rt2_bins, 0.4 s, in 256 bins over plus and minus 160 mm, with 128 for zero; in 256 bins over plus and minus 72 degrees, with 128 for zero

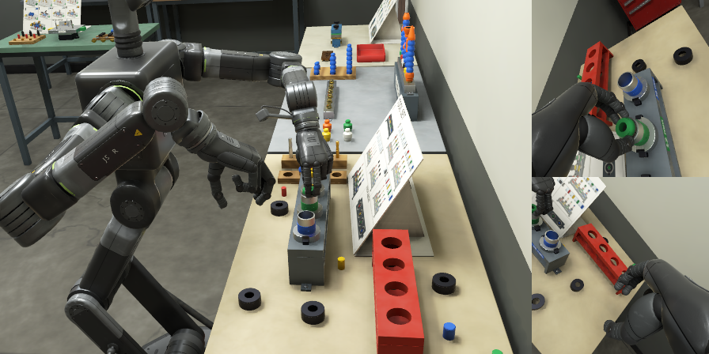R 333 -450 342, 0 0 -100, 94 34 0, 48, tips 15 15 124, 24 78 125, 6 79 126, -10 41 66, -21 39 60. L 422 -102 171, 1 -1 -100, -33 94 -1, 25, tips 16 -26 124, 24 -67 126, 6 -66 125, -10 -42 56, -22 -42 51. Base. Camera 531 -1297 832, -16 87 -46, 99 14 -7

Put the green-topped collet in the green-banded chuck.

0 128 128 128 128 128 128 127 128 128 128 128 128 128 128 128 128 128 128 128 128 128 128 128 128 128 128 128 128 180 127 140 131 129 120 130 128 122 130 128 128 128 128 128 128 128 128 128
